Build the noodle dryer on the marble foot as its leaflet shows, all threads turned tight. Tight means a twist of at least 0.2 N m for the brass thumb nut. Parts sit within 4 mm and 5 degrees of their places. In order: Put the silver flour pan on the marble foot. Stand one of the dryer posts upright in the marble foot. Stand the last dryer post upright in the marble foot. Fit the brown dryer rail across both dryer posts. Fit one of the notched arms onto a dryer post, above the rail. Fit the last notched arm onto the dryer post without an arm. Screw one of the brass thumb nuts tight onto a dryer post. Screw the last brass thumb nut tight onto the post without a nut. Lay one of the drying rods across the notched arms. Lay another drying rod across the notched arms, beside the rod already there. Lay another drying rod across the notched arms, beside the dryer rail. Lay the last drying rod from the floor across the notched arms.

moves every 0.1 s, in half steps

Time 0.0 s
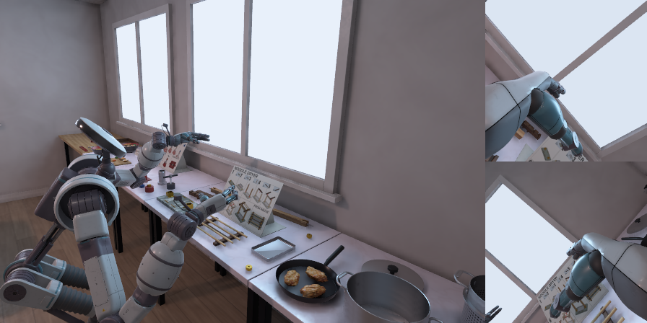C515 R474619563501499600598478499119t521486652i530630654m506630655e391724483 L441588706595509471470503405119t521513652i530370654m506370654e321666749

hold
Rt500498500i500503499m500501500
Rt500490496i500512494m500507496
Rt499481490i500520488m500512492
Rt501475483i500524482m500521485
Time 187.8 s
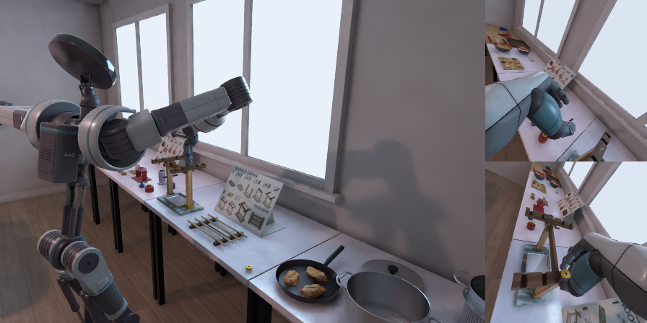C515 R424619681500600500483500598018t522537653i534576655m509576654e492515572 L333586735580557519523500403047t521476653i530409655m506409654e197548641

R500500498500520500500m500496498
R498500498500544500500t501512497i499492498m500495498
R498502500500568500500t501513497m500494498
R498500500500584500500t502515496i499491497m500493498e471502553
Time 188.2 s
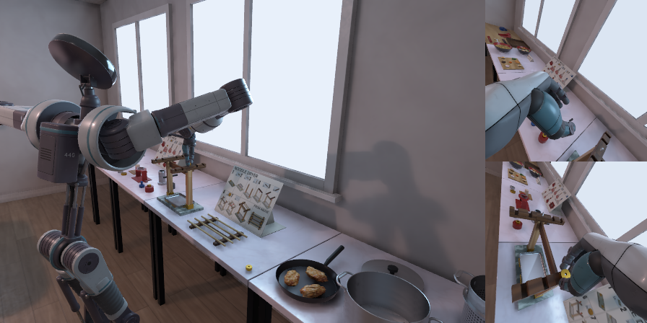C515 R424619681500600500510500600018t521537653i534575655m509576654e492517574 L333586735580557519523500403047t521476653i530409655m506409654e197548641

R496502500500596498500t503517496i498491497
R496502500498608498500e439490593
R496502500498618498500i498491497m500493497
R496502502498622498500t503516495e419502609
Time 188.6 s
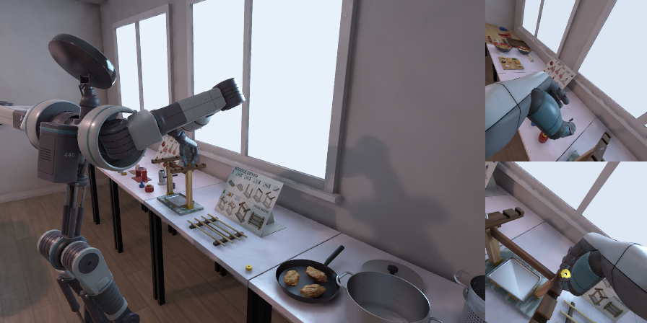C515 R424619681499600501574501567017t521538653i534575655m509575654e482517590 L333586735580557519523500403047t521476653i530409655m506409654e197548641

R496502502498622498500
R496502502498622498500
R496502500496622498500e434532579
R498502500496622498500
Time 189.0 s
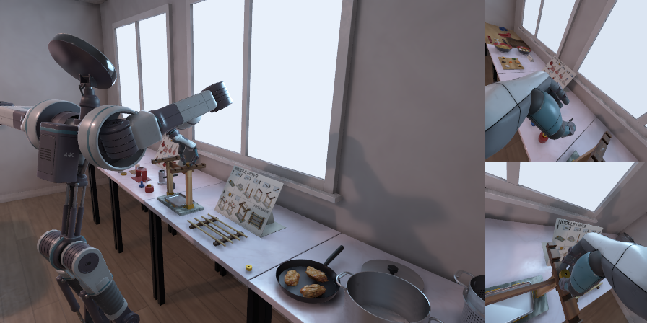C515 R424619682499600502599501488017t521537653i534575655m509575654e469521608 L333586735580557519523500403047t521476653i530409655m506409654e197548641

R498500502496622498500
R498500502496622500500
R500500502496622500500e485542526
R502500502498622502500
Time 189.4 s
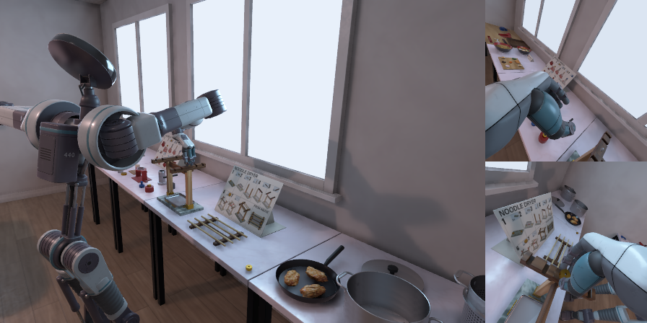C515 R423619682501600501556500417017t521537653i534575655m509575654e464530616 L333586735580557519523500403047t521476653i530409655m506409654e197548641

R502500502498620502500
R502500502498622502500
R502500502498614502500e537520472
R502498500500592502500
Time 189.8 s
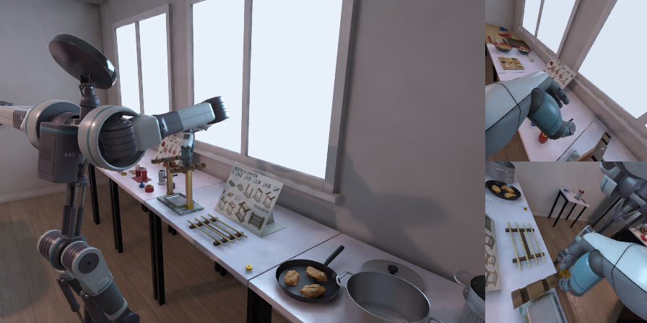C515 R424619682502600500476500403017t521537653i534575655m509575654e468536613 L333586735580557519523500403047t521476653i530409655m506409654e197548641

R502498500500562502500
R500498500500530504500
hold
R498498500500502502500
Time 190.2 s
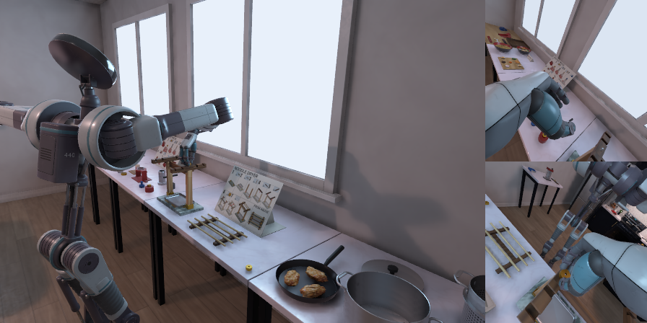C515 R424619682500600500450500413017t521537653i534575655m509575654e473537609 L333586735580557519523500403047t521476653i530409655m506409654e197548641

hold
R500498500500500500500
hold
Rt504517496i498490497m499494498
hold
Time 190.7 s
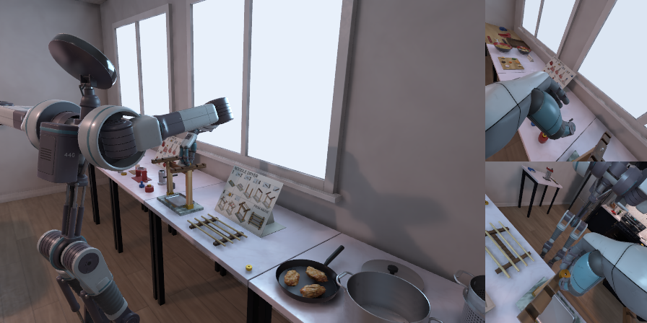C515 R424619682500600500450500413017t521538653i534575655m509575654e473537609 L333586735580557519523500403047t521476653i530409655m506409654e197548641

hold
hold
R500498500500524500500
R500498500500550500500t504523492i497485495m500490496
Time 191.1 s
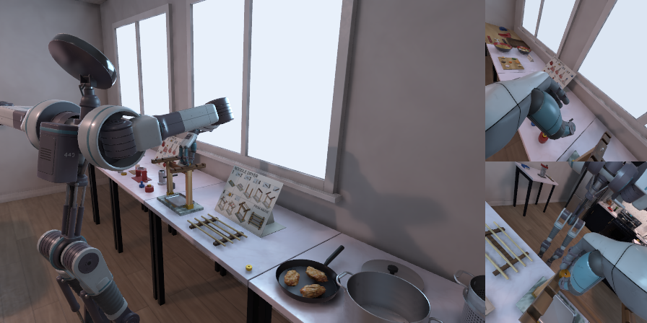C515 R424619682501600500441500419017t522538653i534575655m508575654e473537609 L333586735580557519523500403047t521476653i530409655m506409654e197548641

R504498498500574500500t504525491i497485494
R504498498502590500500t504527491i497483494m500488495
R504498498502600502500e562482421
R502496498502602502500
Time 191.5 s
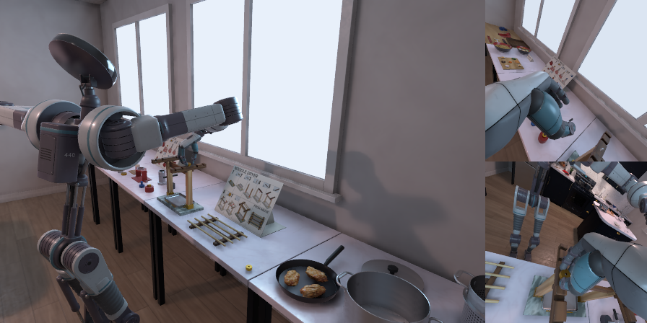C515 R424619682502600500405502468016t519538653i534574654m509575654e483535597 L333586735580557519523500403047t521476653i530409655m506409654e197548641

R502496498502602502500
R502498498502596504500
R502498498502578504500t508527491i497487495m499486494
R502498498502554504500
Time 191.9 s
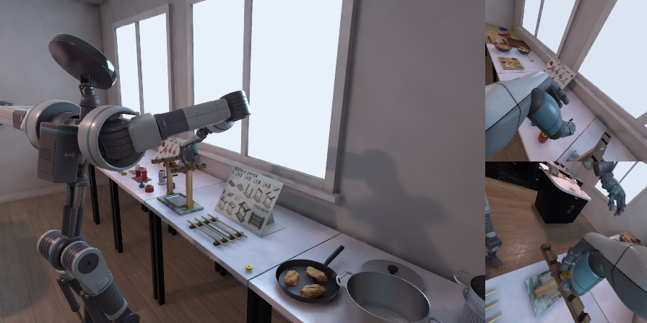C515 R424619681501600500404501527016t516538653i533572654m509577655e491528582 L333586735580557519523500403047t521476653i530409655m506409654e197548641

R500496500502528502500t512527491
hold
hold
R500498500500502500500
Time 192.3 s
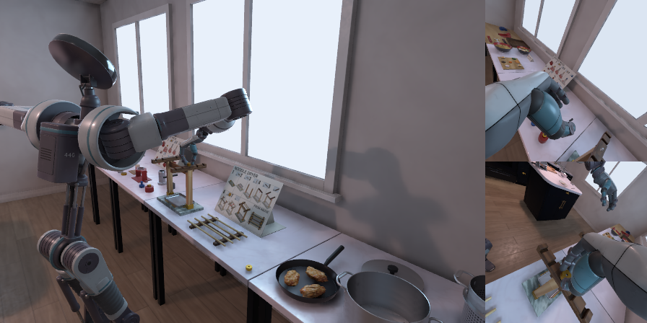C515 R424619682500600500406500534016t517538653i533572654m509577655e492526579 L333586735580557519523500403047t521476653i530409655m506409654e197548641

R500498500
Rt510521494i498490496m499488495
Rt504507499i499497499m500496499
R500496500t500499500i500501500m500501500
hold
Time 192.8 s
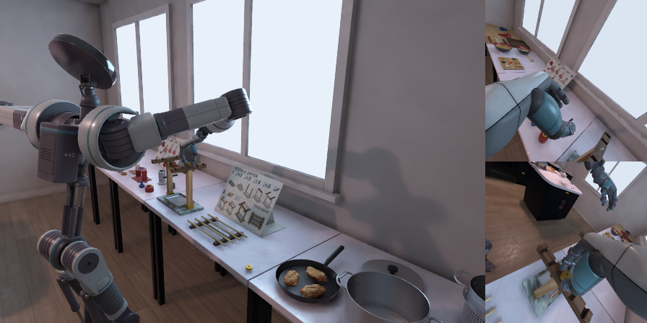C515 R424618682500600500406500534018t516537653i533573654m510578656e492526579 L333586735580557519523500403047t521476653i530409655m506409654e197548641

R500496500t501500500i500501500
Rt501500500i500501500m500501500
R500494500t501498500i500503500m500503500
R500484500t502494499i500509499m500506499
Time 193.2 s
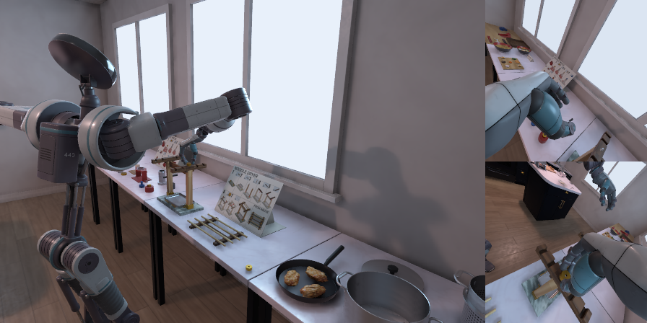C515 R424618682500600500406500535021t517535653i533575654m510580656e492526579 L333586735580557519523500403047t521476653i530409655m506409654e197548641

R500468500t503491500i500513500m500508499
R500448498t503493500m500507499
R500432498
R500424500t502499500
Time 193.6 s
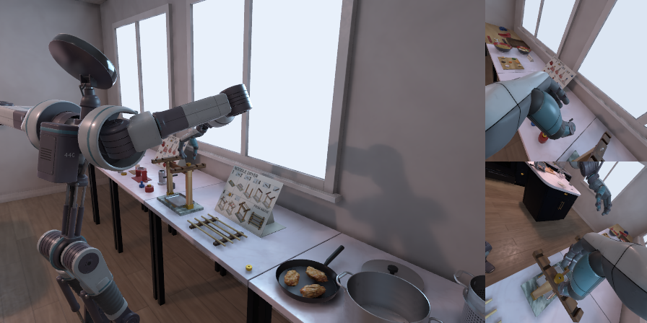C515 R424608682500600500406500535040t520528653i533587654m510588654e492521577 L333586735580557519523500403047t521476653i530409655m506409654e197548641

R500430500
R500446500i500501500
R500466500
R500484502
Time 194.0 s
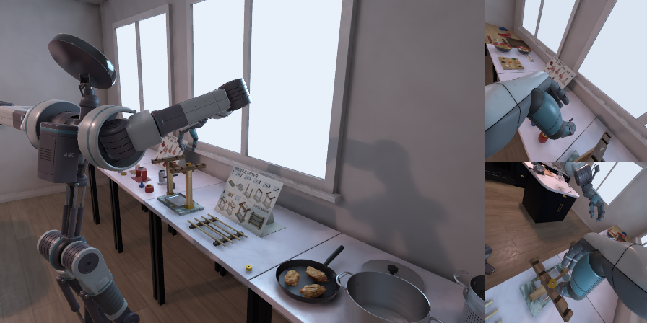C515 R424597681501600500406500535041t521527653i533588654m510589654e491516575 L333586735580557519523500403047t521476653i530409655m506409654e197548641

R500494500
Re496492500
hold
hold
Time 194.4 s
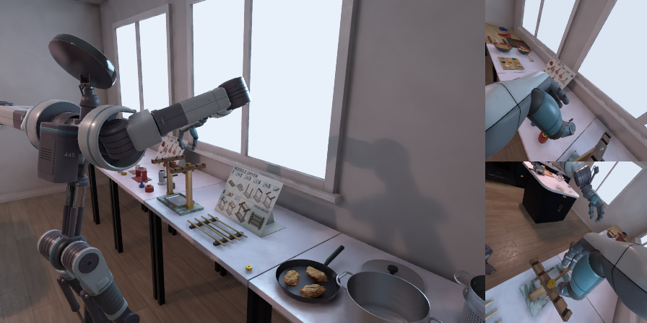C515 R424596682501600500406500535041t521527653i533588654m510589654e491515575 L333586735580557519523500403047t521476653i530409655m506409654e197548641

hold
hold
R502500502
R502502502
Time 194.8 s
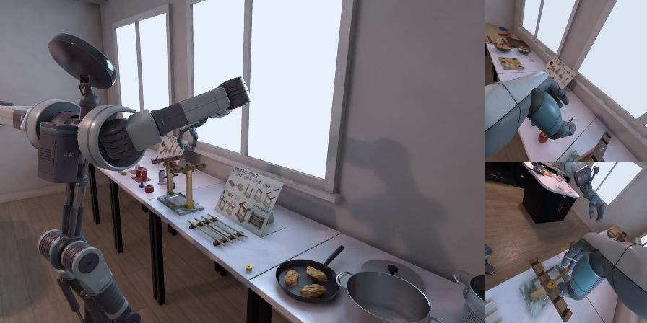C515 R424596682501600500406500535041t521527653i533588654m510589654e491515575 L333586735580557519523500403047t521476653i530409655m506409654e197548641

R500502500
hold
hold
hold
B500501500
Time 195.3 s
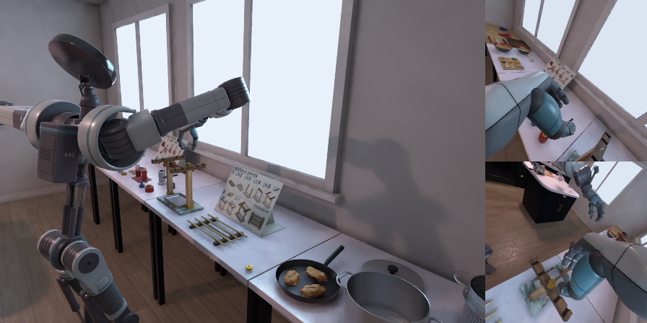C515 R424596682501600500406500535041t521527653i533588654m510589654e491515575 L333586735580557519523500403047t521476653i530409655m506409654e197548641

B500503499
B499506497
B499510495
B499513494
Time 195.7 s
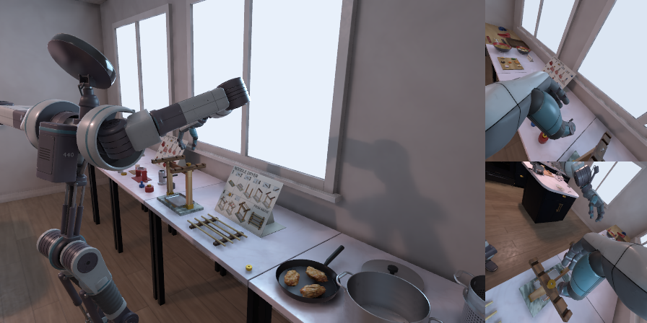C515 R424596682500600500407500536041t521527653i533588654m510589654e489515575 L332586736580557518522500402047t521476653i530409655m506409654e195548643

B499517493
B498520491
B498523490
B498525489
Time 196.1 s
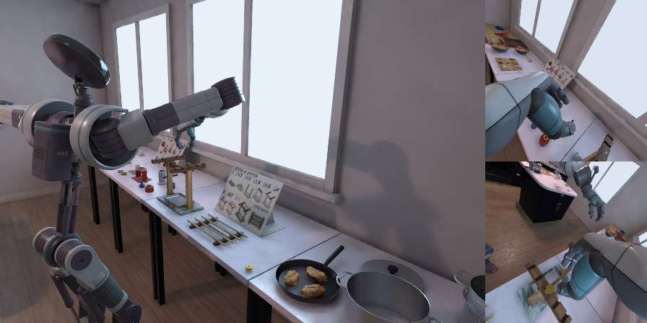C515 R420596684500600500407500538041t521527653i533588654m510589654e483515575 L330586740580557516520500402047t521476653i530409655m506409654e191548650

B498528488
B498530486
B498533485
B498535484
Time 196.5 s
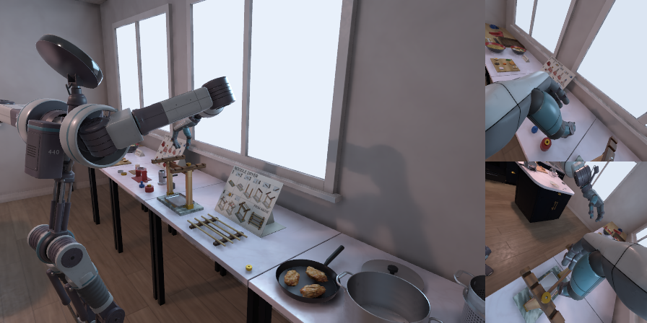C515 R414596686500600500409500541041t521527653i533588654m510589654e473515575 L326586746581557513516500401047t521476653i530409655m506409654e184548661

B497537483
B497538483
B497539482
B497540482
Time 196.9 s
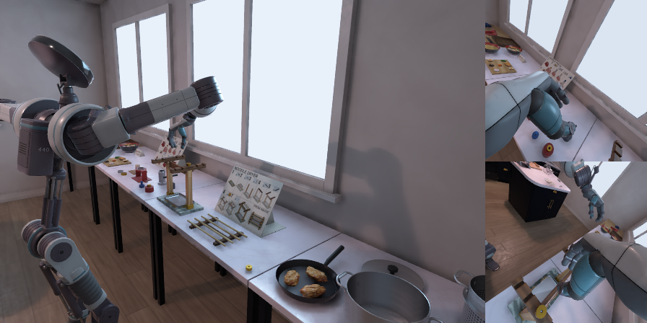C515 R408596690500600500411500545041t521527653i533588654m510589654e461515576 L323586753581557510512500401047t521476653i530409655m506409654e176548676

B497541481
B497542481
B497542481
B497542481
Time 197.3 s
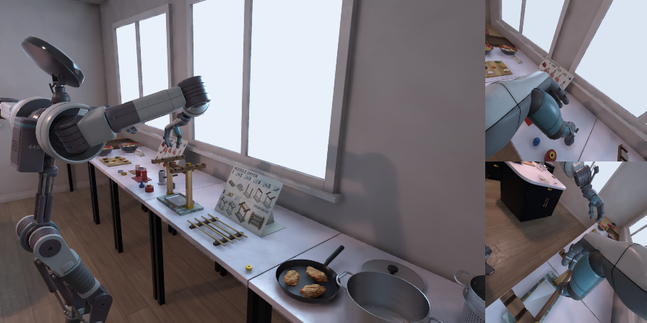C515 R401596694500600500413500550041t521527653i533588654m510589654e447515578 L319586762582557505506500400047t521476653i530409655m506409654e168548693

B497542481
B497541481
B497540482
B497539483
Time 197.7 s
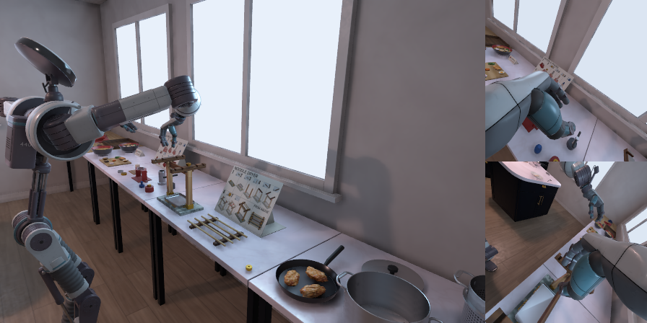C515 R392596699501600500417500555041t521527653i533588654m510589654e433515580 L315586772582557500500500400047t521476653i530409655m506409654e161548710

B497538483
B498536484
B498533485
B498531486
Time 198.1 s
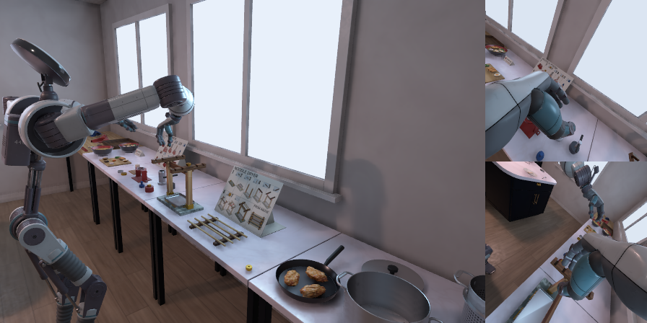C515 R386596704501600500419501559041t521527653i533588654m510589654e422515583 L312586780582557496496500400047t521476653i530409655m506409654e156548726

B498529487
B498527488
B498524489
B498521490
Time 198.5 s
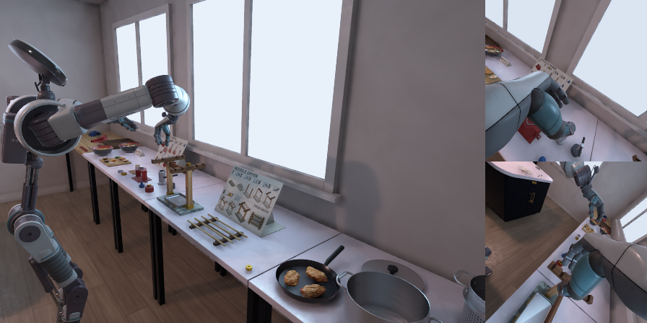C515 R382596708501600500421500562041t521527653i533588654m510589654e413515586 L311586786582557494492500400047t521476653i530409655m506409654e153548737

B498517492
B499514494
B499511495
B499508496
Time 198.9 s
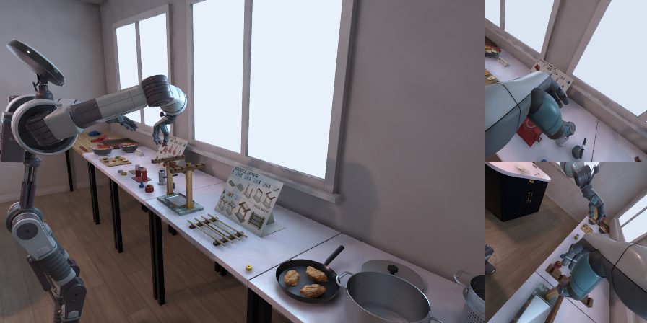C515 R379596709501600500423501563041t521527653i533588654m510589654e408515587 L310586790582557492490500400047t521476653i530409655m506409654e151548744

B500505498
hold
hold
hold
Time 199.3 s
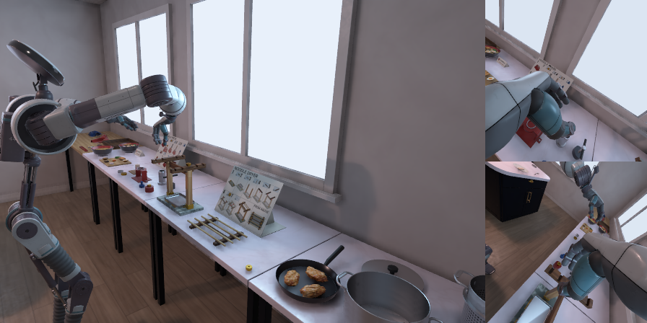C515 R379596710501600500423501563041t521527653i533588654m510589654e408515588 L310586791582557492490500400047t521476653i530409655m506409654e150548745

hold
hold
hold
R502500498502496500500
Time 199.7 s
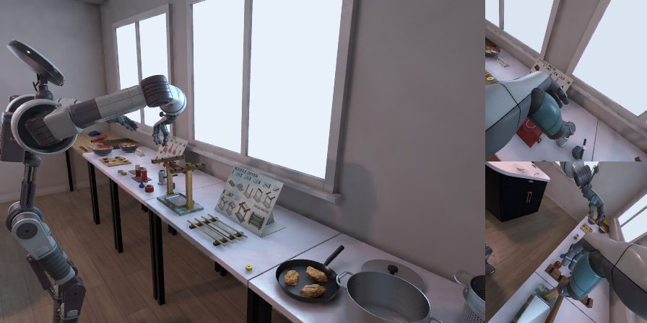C515 R379596710500600500423500563041t521527653i533588654m510589654e408515588 L310586790582557492490500400047t521476653i530409655m506409654e150548745

R507500491502490500500
R514500482504482500500
R520500476506476499500
R523500467508468499500
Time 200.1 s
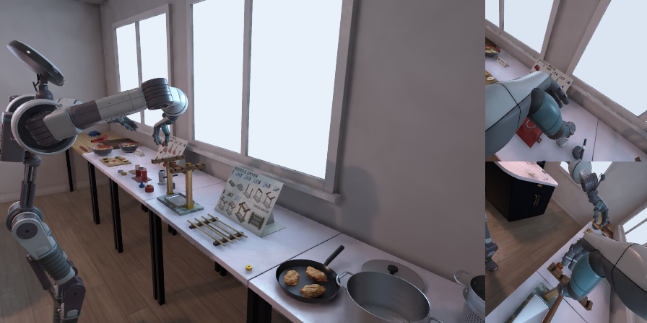C515 R381596707501600503416499554041t521527653i533588654m510589654e409518585 L310586790582557492490500401047t521476653i530409655m506409654e150548745

R526500463510462499500
R530502459510460497500
R534508456508460497500
R541514448508460495500
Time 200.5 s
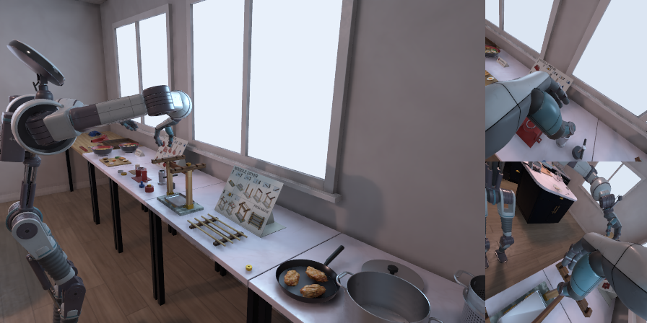C515 R387597699500599510404497529041t521527653i533588654m510589654e411525580 L310586790582557492490500401047t521476653i530409655m506409654e150548745

R546518441506460495500
R551524432506460495500e505518467
R553526428505460493500
R557528426503460494500
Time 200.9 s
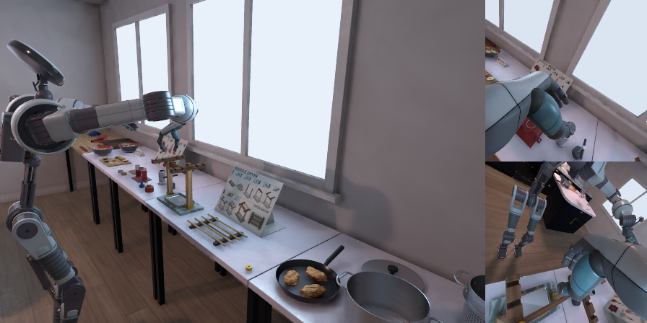C515 R397601686500599516400500501041t521527653i533588654m510589654e413530573 L310586790582557492490500400047t521476653i530409655m506409654e150548745

R556530424503460494500
R558532424503462494500
R562534419503462492500
R566536415501462490500e500510460
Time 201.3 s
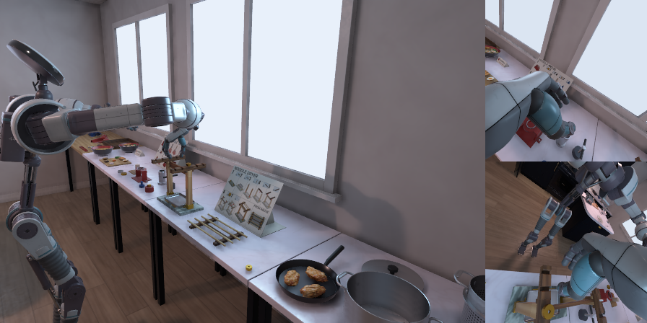C515 R407606673499598519403503477041t521527653i533588654m510589654e413535564 L310586791582557492490500400047t521476653i530409655m506409654e150548745

R567536411501462490500e498506458
R567536411501462492500e497508456
R567536411501464492500e495510452
R569540410501464490500
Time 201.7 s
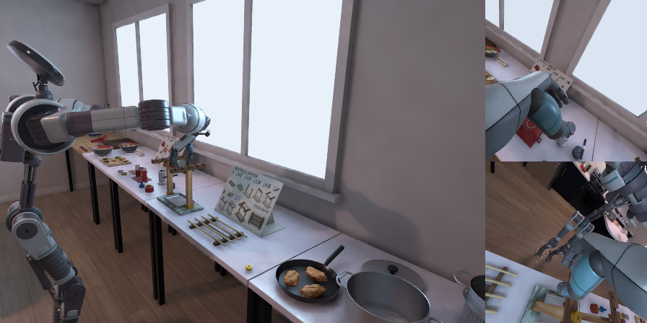C515 R421613655498598521413509452041t521527653i533588654m510589654e413537555 L310586790582557492490500400047t521476653i530409655m506409654e150548745

R571538410501464490500
R569540408499464490500
R569542408499464490500e491510455
R569540408499464488500e491508455
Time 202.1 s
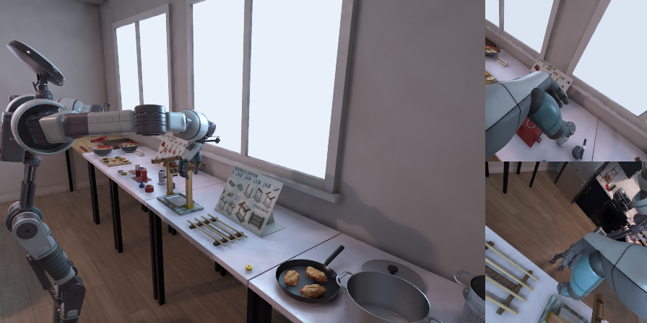C515 R436622634498597522431515430041t521527653i533588654m510589654e411541545 L310586790582557492490500401047t521476653i530409655m506409654e150548745

R569538408499466488500e489508453
R567540409499466490500e489514453
R569536410499466490500e487512455
R569542408499464490500e488514457
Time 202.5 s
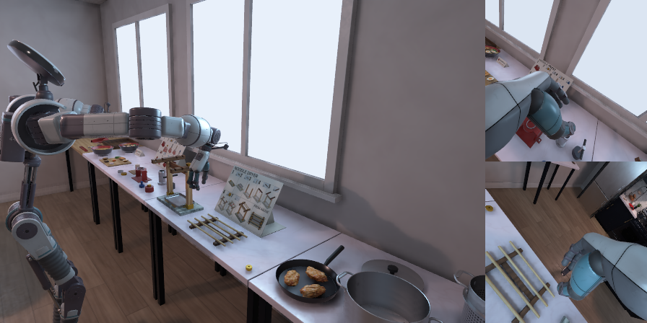C515 R450630615498597522451519415041t521527653i533588654m510589654e409543536 L310586790582557492490500400047t521476653i530409655m506409654e150548745

R569542410499464488500e485512453
R569542410499464488500e486512457
R569542408499464488500e483512455
R569538410499464488500
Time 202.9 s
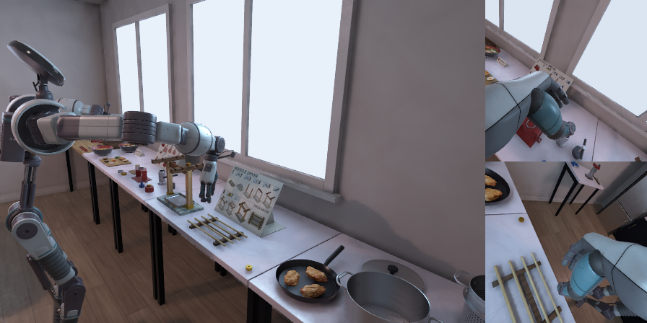C515 R464638597498598522475521405041t521527653i533588654m510589654e406546526 L310586790582557492490500400047t521476653i530409655m506409654e150548745

R569542408497462488500
R569542410497462488500
R569540410497462488500
R565542413497462488500e482512462
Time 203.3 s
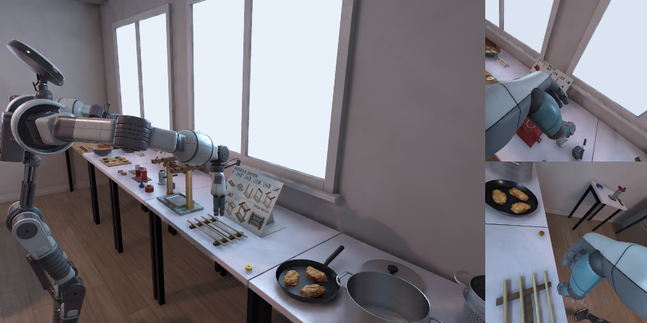C515 R477647579497598520503520402041t521527653i533588654m510589654e402549518 L310586790582557492490500400047t521476653i530409655m506409654e150548745

R564542415497462488500
R560538423497460488500e482524464
R557538428495460488500
R553538432495460488500
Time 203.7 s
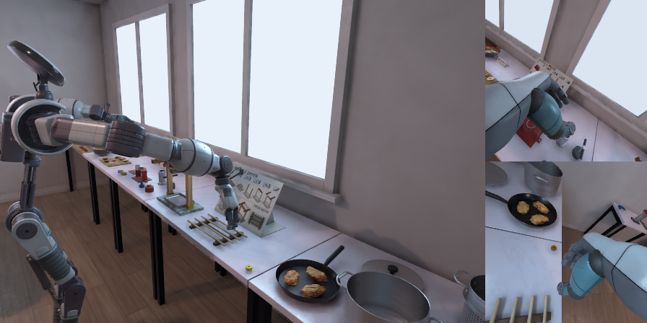C515 R489655563497599516531516406041t521527653i533588654m510589654e399553512 L310586790582557492490500400047t521476653i530409655m506409654e150548745

R552536434495460490500
R550536437495460490500
R548536439495460490500
R543536445495460490500
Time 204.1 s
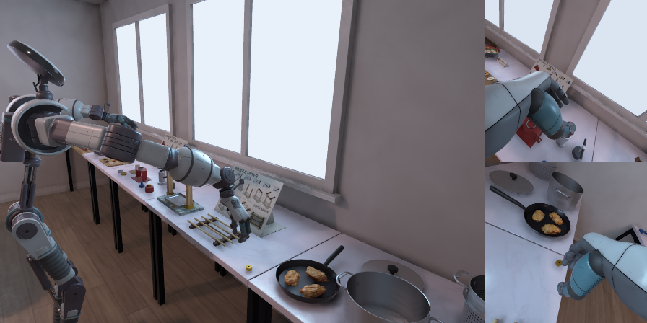C515 R499662549498599512556511418041t521527653i533588654m510589654e397556508 L310586790582557492490500400047t521476653i530409655m506409654e150548745

R536536456493460491500
R529536467493460493500
R523536473493460495500
R520534476493460495500
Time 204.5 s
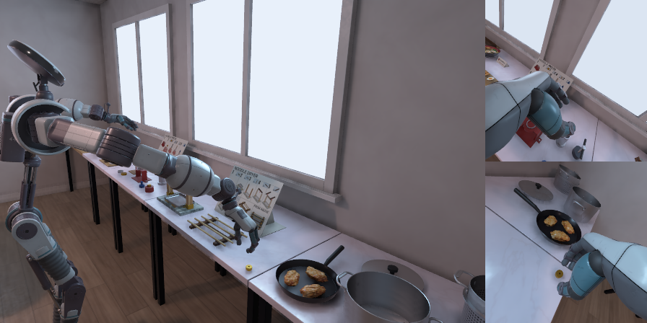C515 R505670541498600507577506437041t521527653i533588654m510589654e395559506 L310586790582557492490500400047t521476653i530409655m506409654e150548745

R518534478493460495500
R516530482493464495500
R512528485493468495500
R511520491496478496500
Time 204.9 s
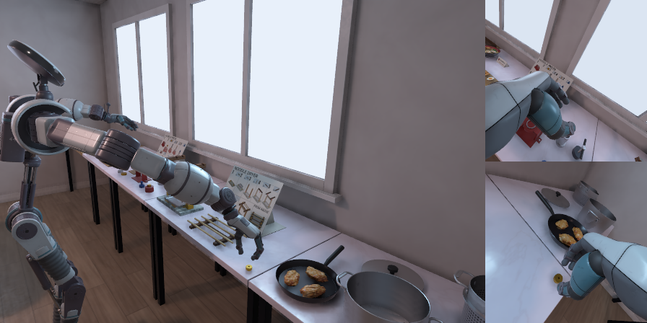C515 R508676537499600501591501458041t521527653i533588654m510589654e395561505 L310586790582557492490500400047t521476653i530409655m506409654e150548745

R505512493498486498500
R504504500
R502502498500498498500
hold
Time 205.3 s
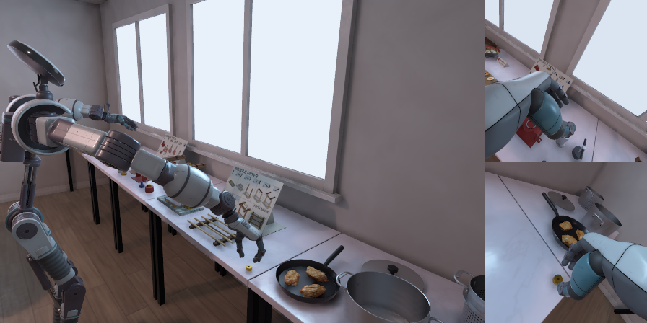C515 R509678536500600500593500464041t521527653i533588654m510589654e395561506 L310586790582557492490500400047t521476653i530409655m506409654e150548745

hold
hold
R500508498
R498518498
